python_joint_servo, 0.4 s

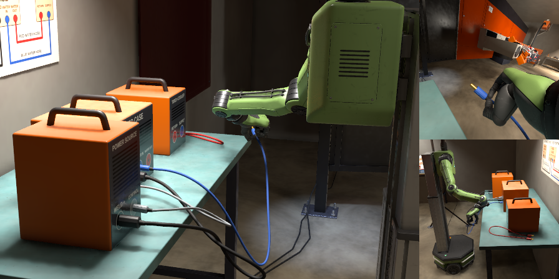R joints 11 51 59 -103 136, 288 -701 46, -6 -42 -91, -89 -38 24, 0, tips 18 35 106, 19 53 109, 7 45 63, -10 43 56. Torso joints 774. Base. Camera 129 1269 588, 16 -95 -27, -99 -17 1
arm.servo_j([0.197, 0.892, 1.033, -1.792, 2.374])
arm.gripper.move(0.000)
arm.move_thumb(0.018, 0.035, 0.106)
arm.move_index(0.019, 0.053, 0.109)
arm.move_middle(0.007, 0.045, 0.063)
arm.move_ring(-0.010, 0.043, 0.056)
torso.move(0.774)
base.move(0.000, 0.000, 0.000)

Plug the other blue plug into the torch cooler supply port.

arm.servo_j([0.194, 0.892, 1.044, -1.801, 2.377])
arm.move_thumb(0.019, 0.042, 0.103)
arm.move_index(0.021, 0.046, 0.104)
base.move(0.020, -0.001, -0.057)
